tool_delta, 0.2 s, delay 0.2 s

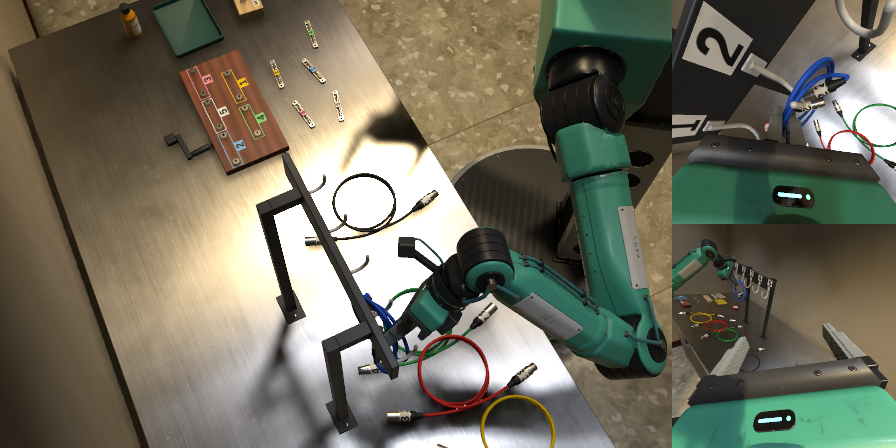R 40 1028 1122, -42 12 -90, -84 -43 34, 110. L 33 1172 381, -63 72 -29, 35 60 72, 6. Camera 1505, -4 90 44, 100 4 0

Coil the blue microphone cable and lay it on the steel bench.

R500500500500500500500 L508488476500500500494
